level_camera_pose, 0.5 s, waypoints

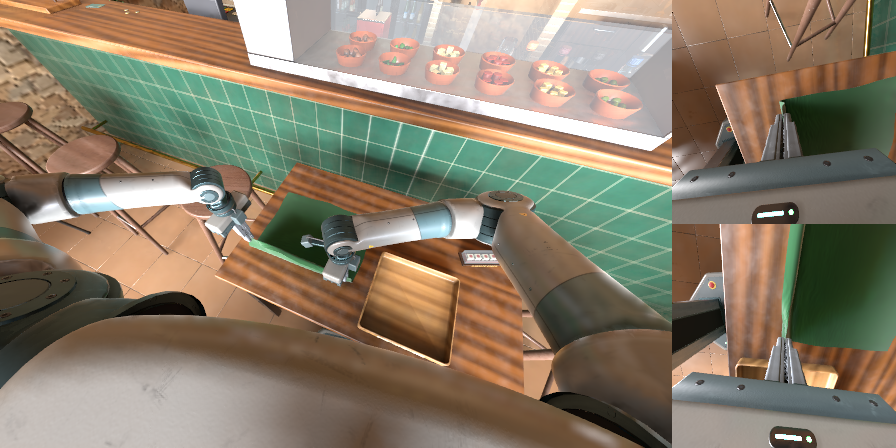R 24 669 232, 6 100 1, 41 -3 91, 2. L -297 670 370, 6 100 1, 41 -3 91, 2. Base. Camera 1543, 0 85 53, 100 0 0
R506667308506600501541497591002 L426667342506600501541497591002 B500500500

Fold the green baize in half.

R519654336506600501540497592000 L439654371507600501539497592000
